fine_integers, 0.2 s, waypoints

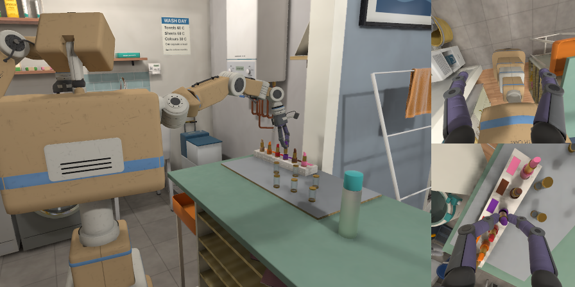R 158 -823 111, -20 -16 -97, -63 78 0, 10, tips 0 -13 145, 0 13 146. L 404 70 285, 0 0 -100, 0 -100 0, 126, tips 0 75 146, 0 -74 147. Base. Camera -961 -63 501, 90 -34 -27, -36 -93 -2
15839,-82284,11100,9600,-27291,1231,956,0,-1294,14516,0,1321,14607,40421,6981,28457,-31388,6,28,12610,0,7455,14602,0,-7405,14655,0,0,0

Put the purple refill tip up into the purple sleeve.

15676,-82266,10900,9595,-27288,1227,0,0,730,13460,0,-1819,12830,40421,6959,28472,-31397,3,27,12610,0,7456,14602,0,-7405,14655,6,4,2
